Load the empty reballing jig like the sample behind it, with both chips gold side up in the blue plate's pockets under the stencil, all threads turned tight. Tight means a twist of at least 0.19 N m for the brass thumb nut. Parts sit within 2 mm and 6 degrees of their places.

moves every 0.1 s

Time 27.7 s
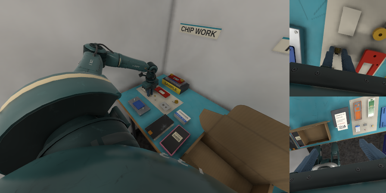C544 R607526232500600501562500422110e592490161 L509625383500600499580501560021e447540352 E552544

hold
L500501500500500500497
hold
L500501500500500500497
hold
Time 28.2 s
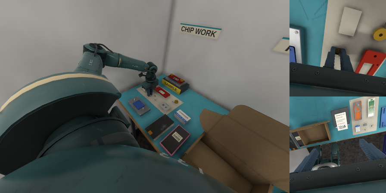C544 R607526232500600501562500422110e592490161 L509625383500600499580501560014e447540352 E552544

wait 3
L500499501
L499496502
L499489501
L497483497
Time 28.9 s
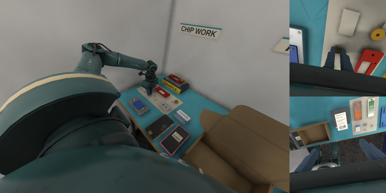C544 R607526232500600500562500422110e592490161 L509623383500600499580501560014e446540352 E552544

L487483486
L477487474
L469493466501499500500
L467497463
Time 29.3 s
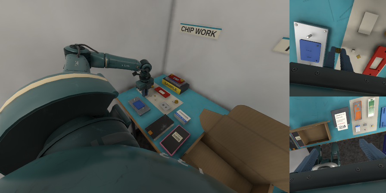C544 R607526232500600501562500422110e592490161 L500618373500600500580500560014e433540347 E552544

L469500464
L472502467
L480504476
L488506486
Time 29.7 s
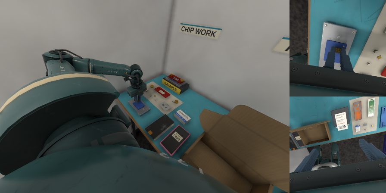C544 R607526232500600501562500422110e593490161 L488618359500600500579500561014e419542338 E552544

L494505494
hold
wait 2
L501501499
L502503498
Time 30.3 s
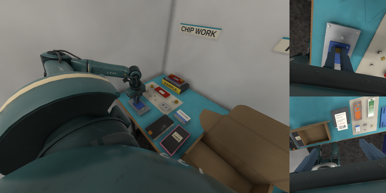C544 R607526232500600501562500422110e592490161 L487619358500600499579500561014e418542337 E552544

L502505498499500501500
L501504499
L500503500
L500502500
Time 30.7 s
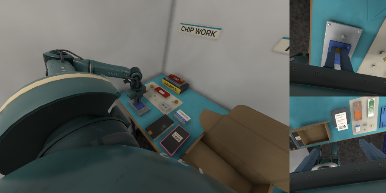C544 R607526232500600501562500422110e592490161 L487621357499600498579502561014e419542338 E552544

L500500500
hold
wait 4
L500500500500500500506
hold
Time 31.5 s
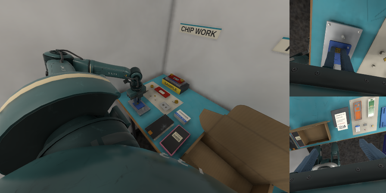C544 R607526232500600501562500422110e592490161 L487621357499600498579502561020e419542338 E552544

hold
hold
L501496501
L503492503500501500500
L510492507500505500500
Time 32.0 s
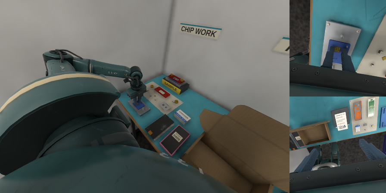C544 R607526232500600501562500422110e592490161 L488619358499600498580502560020e419542338 E552544

L517495513500510500500
L524498518500516500500
L529500521500521499500
L534500524500525499500
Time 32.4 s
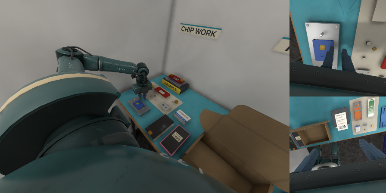C544 R607526232500600501562500422110e592490161 L496618364499600498589501545020e429541344 E552544

L536500527500527500500
L535500527500526500500
L532501524500523500500
L527502520501520500500e532498511
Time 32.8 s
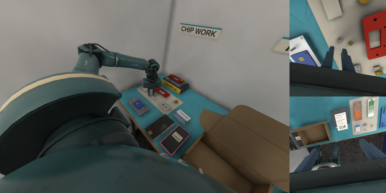C544 R606526232500600501562500422110e592490161 L511618375500600498600501509020e445540352 E552544

L522504516501516499500e526498507
L513507510500510499500
L506510504500504500500
L502507501
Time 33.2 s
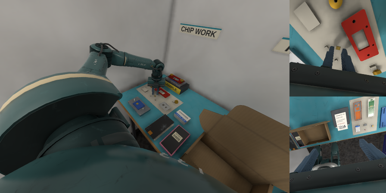C544 R607526232500600501562500422110e592490161 L519622381500600499599500488020e453540354 E552544

hold
hold
L499500500
L500502501
L500505501501501500500
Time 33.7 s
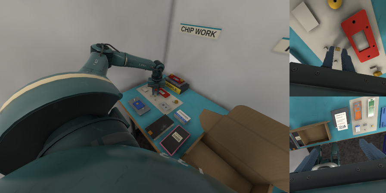C544 R607526232500600501562500422110e593490161 L519622381500600499599500489020e454541354 E552544

L500506500
L500506499
L500506500
L500506500
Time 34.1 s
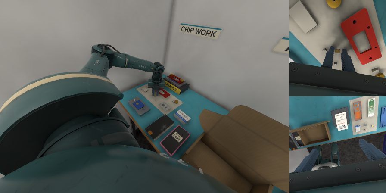C544 R607526232500600501562500422110e593490161 L519625381500600500599500488020e454542354 E552544

L500504500
L500500500
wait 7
L500501500500500500497
hold
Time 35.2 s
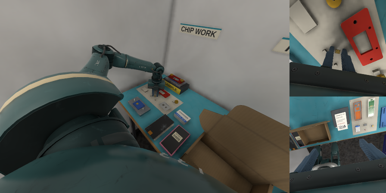C544 R607526232500600501562500422110e592490161 L519626381500600500599500488018e454542354 E552544

L500501500500500500497
hold
L500501500500500500497
hold
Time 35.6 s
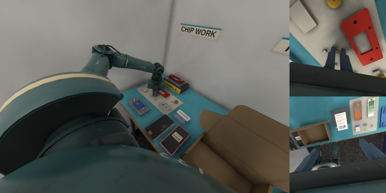C544 R607526232500600501562500422110e593490161 L519626381500600500599500488013e454542354 E552544

L500501500500500500497
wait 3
L499494500
L497487497500499500500
L489485489500492500500
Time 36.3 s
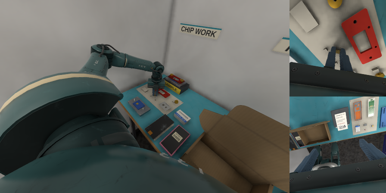C544 R607526232500600500562500422110e592490161 L518623381500600500599500488012e453541354 E552544

L479488479500484500500
L471493472500477500500
L468497468500474500500
L467499467499472500500
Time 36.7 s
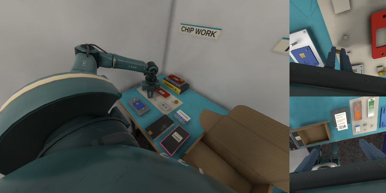C544 R607526232500600501562500422110e593490161 L507620369500600500598500519012e438540349 E552544

L467499467499472500500
L469500470499475500500
L473501474499478500500
L481502481500484500500
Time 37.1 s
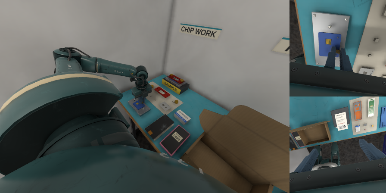C544 R607526232500600501562500422110e593490161 L495619358500600499586501550012e424541341 E552544

L488503488500491500500
L494503494499496501500
L498501498
hold
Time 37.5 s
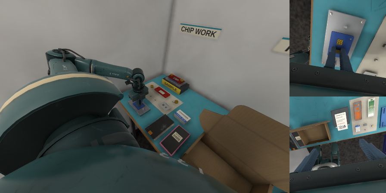C544 R607526232500600500562500422110e592490161 L491620353499600498579502561012e421541339 E552544

hold
L500501500
L500502500
L500503500
L500503500
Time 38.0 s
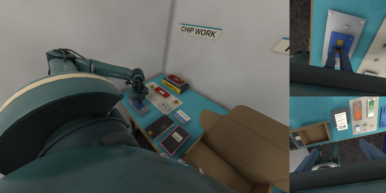C544 R607526232500600501562500422110e592490161 L491621353499600498579502561012e421541339 E552544

L500503500
L500502500
L500500500
hold
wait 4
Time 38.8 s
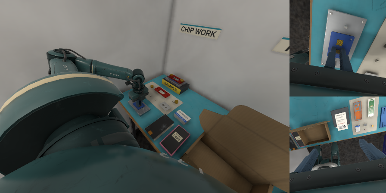C544 R607526232500600501562500422110e593490161 L491621353499600498579502561012e421541339 E552544

L500500500500500500506
hold
hold
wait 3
L501492501
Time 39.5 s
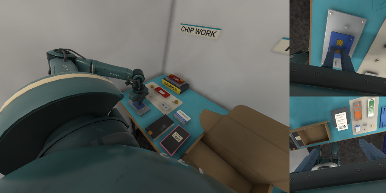C544 R607526232500600501562500422110e592490161 L491621353499600498579502561018e421541339 E552544

L505485501500500500540
L520486501500501500540
L535490501500501499540
L545495501500502499534
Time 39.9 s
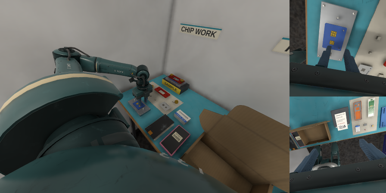C544 R607526232500600501562500422110e593490161 L499616353500600498580502560039e427541343 E552544

L549498502501502500500
L551500502501502500500
L551500501500502499500
L547501501500502499500e545497513
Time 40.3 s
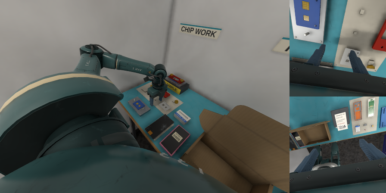C544 R607526232501600500562500422110e592490161 L520616354499600499582501557064e447541352 E552544

L540503501501502499500
L528506501
L515509501500501500500
L506506501
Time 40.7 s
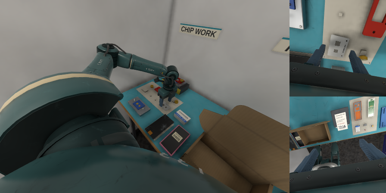C544 R606526232500600501562500422110e592490161 L532618355500600500583500556064e460541355 E552544

hold
hold
L499500500
hold
hold
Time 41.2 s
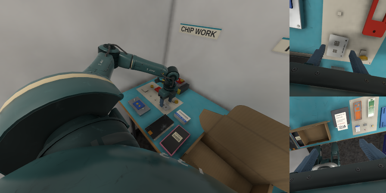C544 R607526232500600501562500422110e592490161 L533619355500600500583500555064e461541355 E552544

L499506499
L498511499
L499513499
L500512499499500500500
